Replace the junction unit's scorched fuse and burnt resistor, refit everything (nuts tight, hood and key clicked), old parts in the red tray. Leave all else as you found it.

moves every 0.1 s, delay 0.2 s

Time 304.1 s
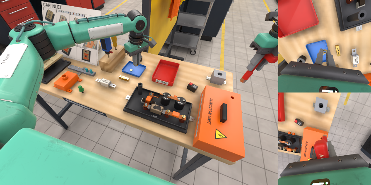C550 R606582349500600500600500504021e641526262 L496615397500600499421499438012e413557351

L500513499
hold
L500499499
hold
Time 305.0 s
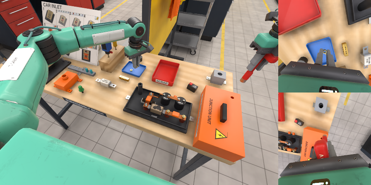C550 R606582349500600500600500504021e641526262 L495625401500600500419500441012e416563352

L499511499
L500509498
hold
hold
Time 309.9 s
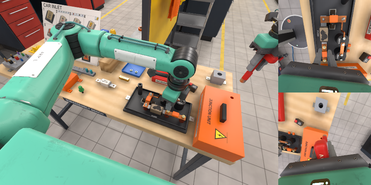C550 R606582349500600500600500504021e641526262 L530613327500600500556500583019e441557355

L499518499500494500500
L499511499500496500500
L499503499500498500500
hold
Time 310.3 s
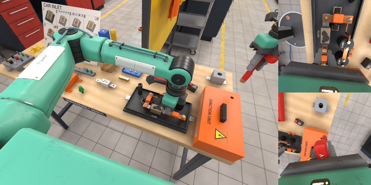C550 R606582349500600500600500504021e641526262 L530622327500600500549500587019e441562355

hold
L499499499500500500481
hold
hold
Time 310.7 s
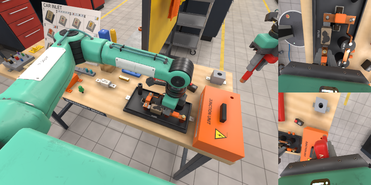C550 R606582349500600500600500504021e641526262 L530622327500600500548500588019e441562355

hold
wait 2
L499499500500476499500
L499499500500452500500e498503500
L499499499500441500500
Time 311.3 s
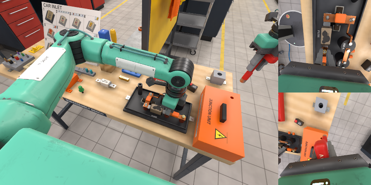C550 R606582349500600500600500504021e641526262 L530622327500600500545500589012e441562355

L499497499501444500500
L499490499500465500500
L497481502500487500500
L491475515
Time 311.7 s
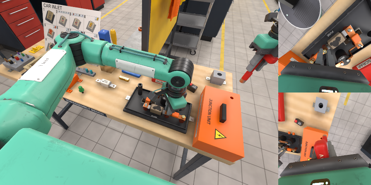C550 R606582349500600500600500504021e641526262 L530622327500600500468500595012e441564355

L484475531
L477482546
L473489555e467492497
Re499501502 L472493559e468493497
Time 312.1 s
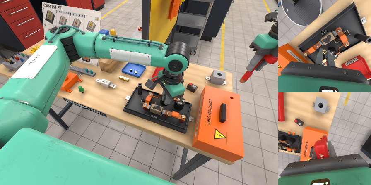C550 R606582349500600501600500504021e641526263 L526612336500600500464500593012e436560355

L471495560e472495496
L471498559e477500496
L472498560e482500496
L472505559e487501497
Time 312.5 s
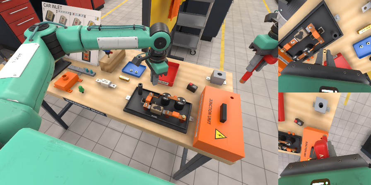C550 R606582349500600500600500504021e642526262 L514610361500600499464501593012e422557354

L472510559
L473513558
L473512558
L474513556
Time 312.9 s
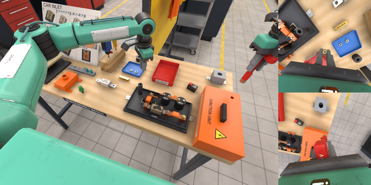C550 R606582349500600500600500504021e642526262 L501613390500600499464501593012e416558352

L476514552
L484516536501500500500
L491517518e508506501
L497511505
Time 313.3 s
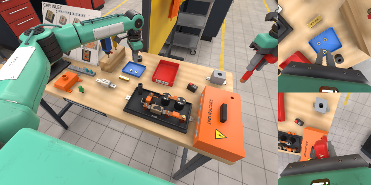C550 R606582349500600500600500504021e642526262 L492618410500600499464501593012e418560352

hold
L501500498500500500500
hold
L500501499
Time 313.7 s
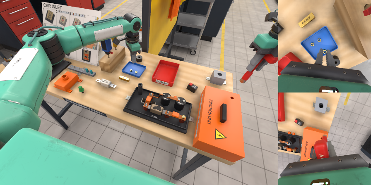C550 R606582349500600500600500504021e642526262 L491623413500600500464500593012e419562353

L500509499
L500518499
L500519499
L500515499
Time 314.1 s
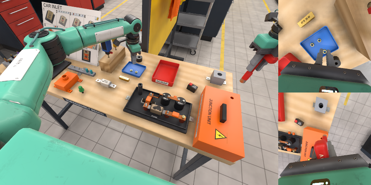C550 R606582349500600500600500504021e642526262 L491626413500600500464500593012e419563353

L500511499
L499508499
L499504499
hold
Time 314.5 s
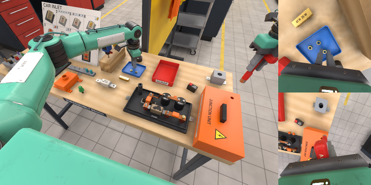C550 R606582349500600500600500504021e642526262 L491632413500600500464500593012e420567352

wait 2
L500501499
L500502499
L499499499
hold
L500499499
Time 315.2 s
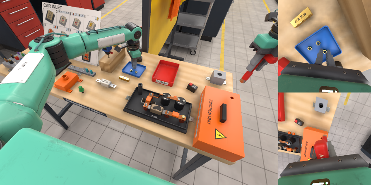C550 R606582349500600500600500504021e642526262 L491633413500600500464500593012e420567353

hold
hold
hold
L499499498500500500510
L499499498500500500507
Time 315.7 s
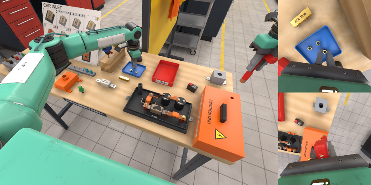C550 R606582349500600500600500504021e642526262 L491633413500600500464500593012e420567352

hold
hold
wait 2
L500487499
L501475498
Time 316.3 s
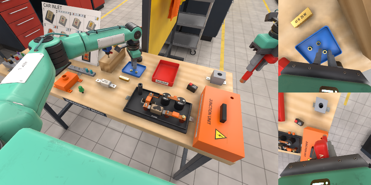C550 R606582349500600500600500504021e642526262 L491633413500600500464500593019e420567352

L506462489500503500500
L512457477500507500500
L521465461500511500500e497485500
L528479449500515500500e501490501
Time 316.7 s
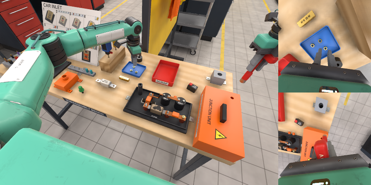C550 R606582349500600500600500504021e642526262 L492624411500600500465500594019e419563352

L532488444500517500500
L533489444500517500500
L533489443499517500500
L533490442499517500500
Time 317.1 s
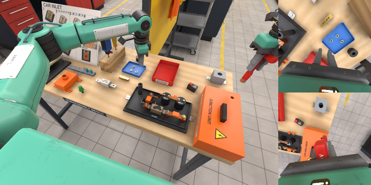C550 R606582349500600500600500504021e642526262 L503613392500600500485500599019e418558353

L533493443499517500500e522497504
L533496443500517500500
L533500443500517500500
L533503442499517500500
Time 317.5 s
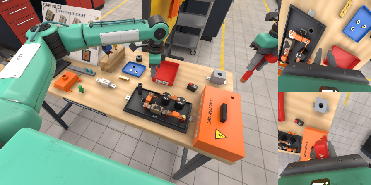C550 R606582349500600500600500504021e641526262 L517609369500600500509500600019e425557354

L532505443499517500500
L532506443500517500500e541504500
L531506445500517500500e541503499
L529505448500515499500e540503497
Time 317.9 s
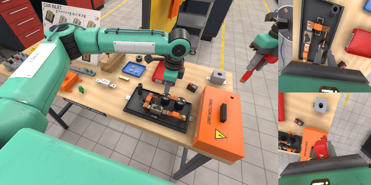C550 R606582349500600500600500504021e641526262 L531611345500600500534500594019e439559355

L522504460499512499500
L515501473499508500500
L506502486500504500500
hold
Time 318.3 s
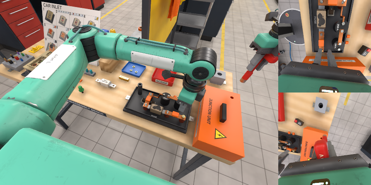C550 R606582349500600501600500504021e641526262 L543613324500600500554500584019e455560354

hold
hold
hold
hold
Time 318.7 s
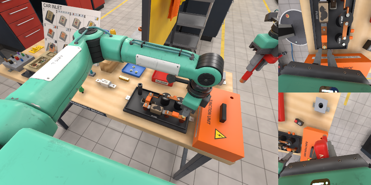C550 R606582349500600500600500504021e641526262 L545614320500600500557500582019e458560354

L498508499500497500500
L498516499500494500500
L498520499500493500500
L499518500500494500500
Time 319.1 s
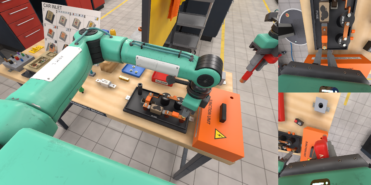C550 R606582349500600500600500504021e641526263 L545616320500600500554500584019e458561354

L498511499500496500500
hold
L499499499500500499500
hold
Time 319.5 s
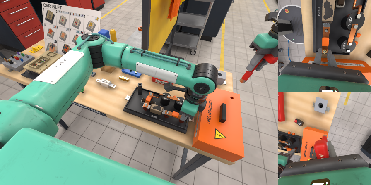C550 R606582349500600500600500504021e641526262 L545622320500600500548500588019e458565353

L499499500500500500481
hold
hold
hold
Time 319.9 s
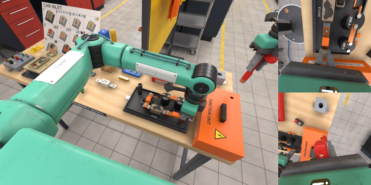C550 R606582349500600500600500504021e641526262 L545622321500600500548500588012e458565353

L498499499
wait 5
L498499500
hold
hold
L498499500500476500500
L498499500500451500500
L498499500500441500500e500506499
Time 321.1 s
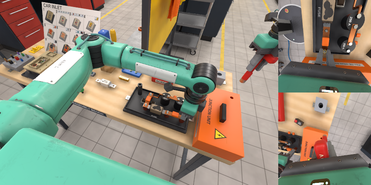C550 R606582349500600500600500504021e641526263 L545622321500600499537500593012e457566353

L498497499500445500500
L498490499501465500500
L496483501501486500500
L491476512500499500500
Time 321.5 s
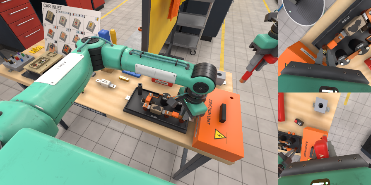C550 R606583349500600500600500504021e641526262 L545622321501600500468501595012e457568353

L485475525
L478481540500503500500
L473489549500505500500
L470493554500505500500
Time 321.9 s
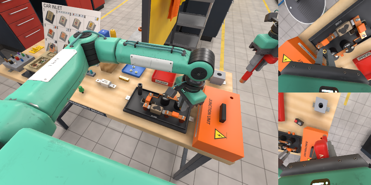C550 R606582349500600501600500504021e641526263 L541613328501600500465500594012e453564354

L470494554500504500500e465492501
L470495554500504500500
L470497554501505500500
L470500554501505500500
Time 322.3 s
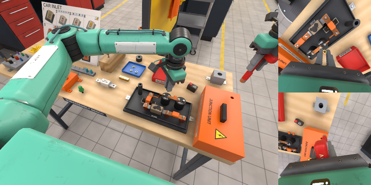C550 R606582349500600500600500504021e641525262 L529609351501600499471501596012e438560355

L470504554500505500500
L470508554500504500500
L471510553501504500500e489502498
L471511553501504500500e494501499
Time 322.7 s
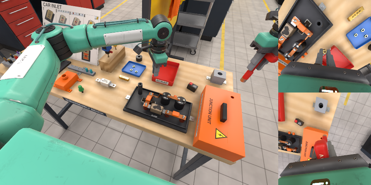C550 R606581349500600500600500504021e641526262 L517610374501600499479501598012e426559354

L471511553501504500500e497503499
L472512551501504500500e501503500
L475511546501504500500
L483514531501503500500
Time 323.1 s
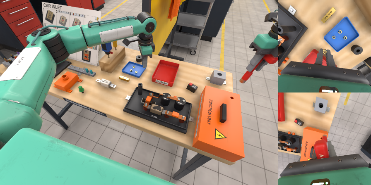C550 R606582349500600500600500504021e642526262 L505616397501600499484501599012e422562353

L492515515501502500500
L498511503
L500503499
hold
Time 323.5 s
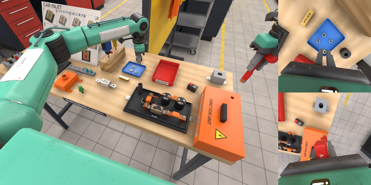C550 R606582349500600500600500504021e642526262 L498622409500600499488501599012e423563353

hold
hold
hold
L501498499
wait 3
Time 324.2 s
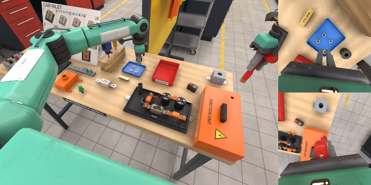C550 R606582349500600500600500504021e642526262 L499622409500600500488500599012e423563353

L499510499
L499519499500501500500
L500520499
L500515499
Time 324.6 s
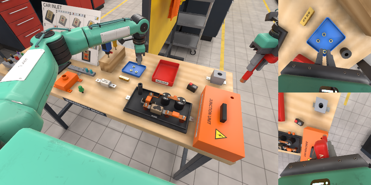C550 R606582349500600500600500504021e641526262 L499623409500600500488500599012e423564353

L500511499
L499508498
L499504498
hold
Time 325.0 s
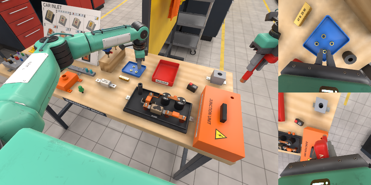C550 R606582349500600500600500504021e641526262 L499631409500600500489500599012e424568353

hold
hold
L500500499
L500501499
hold
